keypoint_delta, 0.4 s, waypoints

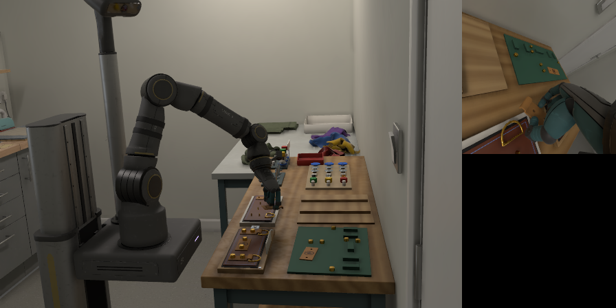R 89 492 1461, -4 99 9, 32 10 -94, 12, tips 14 22 91, 15 56 92, 5 38 54. Base. Camera 546, -1 22 98, 100 6 0

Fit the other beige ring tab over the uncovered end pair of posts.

R476503527520503475499498497t500503499i501496499m500500500 B500500500
